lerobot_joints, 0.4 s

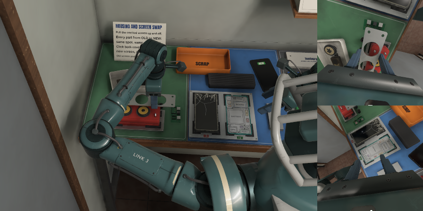R joints 123 44 -101 134 -84 52 35, 349 -29 136, 30 51 -81, 86 -51 -1, 57. L joints 98 57 -85 98 96 -100 -61, 469 295 86, 1 -1 -100, -97 22 -1, 52. Torso joints 286. Base. Camera -308 417 1010, 62 -11 -77, -17 -98 0
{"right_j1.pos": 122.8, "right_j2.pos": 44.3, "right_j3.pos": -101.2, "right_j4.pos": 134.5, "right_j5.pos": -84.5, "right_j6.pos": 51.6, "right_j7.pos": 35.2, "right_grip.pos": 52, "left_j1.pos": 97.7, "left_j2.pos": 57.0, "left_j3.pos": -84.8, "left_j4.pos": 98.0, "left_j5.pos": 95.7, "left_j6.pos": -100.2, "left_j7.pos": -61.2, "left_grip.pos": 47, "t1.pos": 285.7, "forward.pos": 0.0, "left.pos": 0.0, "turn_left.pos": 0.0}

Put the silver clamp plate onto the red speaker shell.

{"right_j1.pos": 122.8, "right_j2.pos": 44.3, "right_j3.pos": -101.2, "right_j4.pos": 134.5, "right_j5.pos": -84.5, "right_j6.pos": 51.6, "right_j7.pos": 35.2, "right_grip.pos": 52, "left_j1.pos": 96.8, "left_j2.pos": 65.1, "left_j3.pos": -83.8, "left_j4.pos": 98.9, "left_j5.pos": 94.5, "left_j6.pos": -101.6, "left_j7.pos": -69.1, "left_grip.pos": 40, "t1.pos": 285.8, "forward.pos": 0.0, "left.pos": 0.0, "turn_left.pos": 0.0}
